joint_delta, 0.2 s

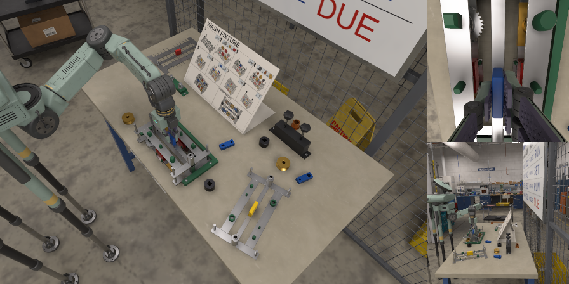R joints -17 108 81 108 -110 -93 -3, 572 -297 88, -1 0 -100, 100 -1 -1, 12. Torso joints 610. Base. Camera 278 -898 958, 37 45 -81, 76 -64 0

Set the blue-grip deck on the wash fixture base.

R500498500502502502499488 B500500500
